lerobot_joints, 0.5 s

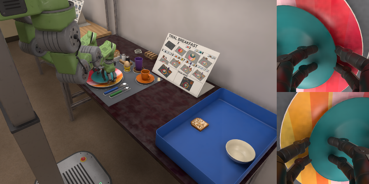R joints -41 14 57 8 33 -86 -26, 462 176 25, 0 17 -99, -1 99 17, 27, tips 18 -27 147, 18 16 147, -18 17 147, -18 -27 147. L joints 22 -4 32 72 142 131 23, 460 305 26, 1 -18 -98, -1 98 -18, 26, tips 18 26 146, 18 -16 147, -18 -17 146, -18 26 147. Torso joints 768. Base. Camera -138 -897 823, 50 62 -60, 78 -63 0
{"right_j1.pos": -40.9, "right_j2.pos": 13.8, "right_j3.pos": 57.3, "right_j4.pos": 7.7, "right_j5.pos": 32.8, "right_j6.pos": -86.3, "right_j7.pos": -26.5, "right_grip.pos": 22, "right_thumb_x.pos": 18.4, "right_thumb_y.pos": -26.9, "right_thumb_z.pos": 147.1, "right_index_x.pos": 18.4, "right_index_y.pos": 16.3, "right_index_z.pos": 146.6, "right_middle_x.pos": -18.4, "right_middle_y.pos": 17.2, "right_middle_z.pos": 146.6, "right_ring_x.pos": -18.4, "right_ring_y.pos": -26.6, "right_ring_z.pos": 147.1, "left_j1.pos": 21.8, "left_j2.pos": -4.0, "left_j3.pos": 32.3, "left_j4.pos": 72.5, "left_j5.pos": 142.3, "left_j6.pos": 130.9, "left_j7.pos": 23.4, "left_grip.pos": 21, "left_thumb_x.pos": 18.4, "left_thumb_y.pos": 26.1, "left_thumb_z.pos": 146.4, "left_index_x.pos": 18.4, "left_index_y.pos": -16.2, "left_index_z.pos": 146.8, "left_middle_x.pos": -18.4, "left_middle_y.pos": -17.2, "left_middle_z.pos": 146.3, "left_ring_x.pos": -18.4, "left_ring_y.pos": 26.5, "left_ring_z.pos": 146.8, "t1.pos": 767.6, "forward.pos": 0.0, "left.pos": 0.0, "turn_left.pos": 0.0}

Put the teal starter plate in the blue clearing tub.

{"right_j1.pos": -41.0, "right_j2.pos": 9.6, "right_j3.pos": 63.5, "right_j4.pos": 16.0, "right_j5.pos": 38.0, "right_j6.pos": -99.5, "right_j7.pos": -19.5, "right_grip.pos": 0, "right_thumb_x.pos": 18.4, "right_thumb_y.pos": -12.6, "right_thumb_z.pos": 143.0, "right_index_x.pos": 18.4, "right_index_y.pos": 7.0, "right_index_z.pos": 141.9, "right_middle_x.pos": -18.4, "right_middle_y.pos": 7.5, "right_middle_z.pos": 142.1, "right_ring_x.pos": -18.4, "right_ring_y.pos": -9.1, "right_ring_z.pos": 142.8, "left_j1.pos": 21.7, "left_j2.pos": -6.3, "left_j3.pos": 40.2, "left_j4.pos": 75.0, "left_j5.pos": 131.6, "left_j6.pos": 146.3, "left_j7.pos": 13.8, "left_grip.pos": 0, "left_thumb_x.pos": 18.4, "left_thumb_y.pos": 13.4, "left_thumb_z.pos": 143.2, "left_index_x.pos": 18.4, "left_index_y.pos": -6.8, "left_index_z.pos": 142.1, "left_middle_x.pos": -18.4, "left_middle_y.pos": -8.6, "left_middle_z.pos": 142.7, "left_ring_x.pos": -18.4, "left_ring_y.pos": 10.4, "left_ring_z.pos": 142.8, "t1.pos": 767.7, "forward.pos": 0.2, "left.pos": -0.2, "turn_left.pos": 0.0}
